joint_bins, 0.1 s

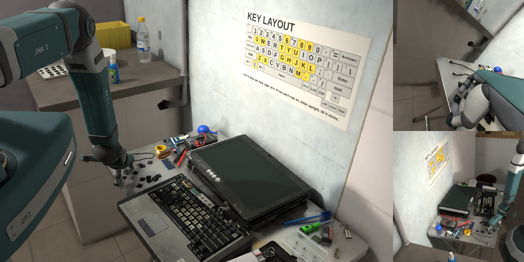R joints -84 82 93 -33 10, 97 532 -4, -10 4 -99, 24 97 1, 18, tips 17 24 106, 17 70 108, 6 44 73. Torso joints 753. Base. Camera 387 -313 695, -4 86 -51, 100 5 0

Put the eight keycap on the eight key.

128 128 128 128 128 39 129 130 128 129 126 128 128 128 127 128 128 128 128
